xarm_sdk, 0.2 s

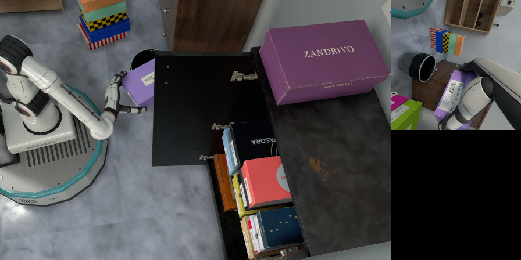R 483 -44 518, 86 24 -44, -27 96 0, 136, tips 22 -16 173, 31 155 173, 6 154 175, -18 160 165, -39 148 145. Base. Camera 325 -847 1983, 23 35 -91, 94 -32 12
arm.set_servo_cartesian([483.5, -44.1, 517.8, -179.9, 63.6, -164.3])
arm.set_gripper_position(850)
arm.move_thumb(22.1, -16.1, 173.5)
arm.move_index(30.7, 155.1, 172.9)
arm.move_middle(6.0, 153.6, 174.8)
arm.move_ring(-18.2, 160.1, 165.4)
arm.move_little(-39.1, 148.2, 144.7)
base.move(0.0, 0.0, 0.0)

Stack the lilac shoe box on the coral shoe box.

arm.set_servo_cartesian([431.3, -43.0, 526.5, -179.9, 63.6, -156.9])
arm.set_gripper_position(837)
arm.move_thumb(14.6, 10.9, 175.5)
arm.move_index(29.1, 125.7, 179.9)
arm.move_middle(5.5, 143.3, 176.1)
arm.move_ring(-16.2, 152.1, 168.5)
arm.move_little(-38.2, 148.2, 145.1)
base.move(0.2, 0.1, 0.0)
